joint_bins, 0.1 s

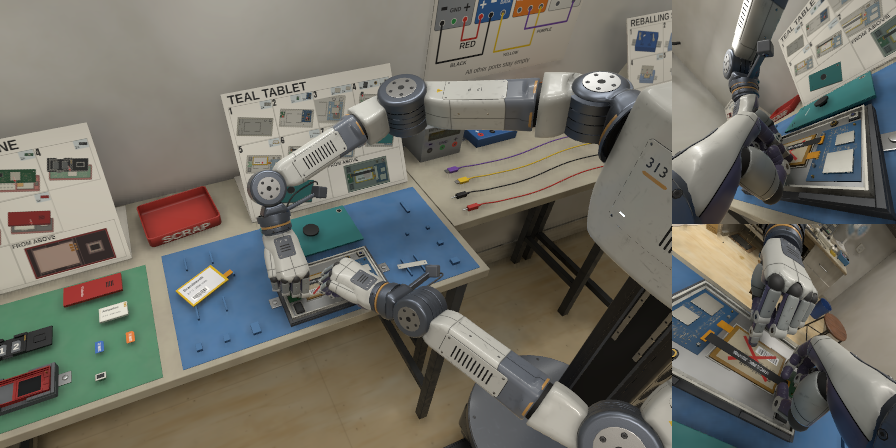R joints 77 44 -94 54 129 -71 -92, 610 -308 11, 0 0 -100, 1 100 0, 0, tips 18 34 106, 19 55 108, 7 43 69, -9 41 61, -21 40 55. L joints 47 -3 -73 72 -155 21 -161, 541 -279 24, 28 -50 -82, -40 72 -57, 0, tips 21 -44 80, 17 -48 124, 6 -43 74, -10 -41 66, -22 -39 60. Torso joints 656. Base. Camera 765 274 772, -28 -67 -69, -92 38 0

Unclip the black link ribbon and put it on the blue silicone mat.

129 129 128 129 128 128 129 1 128 128 128 128 128 128 128 128 128 128 128 128 128 128 128 128 128 128 128 128 128 128 0 128 128 128 128 128 128 128 128 128 128 128 128 128 128 128 128 128 128 128
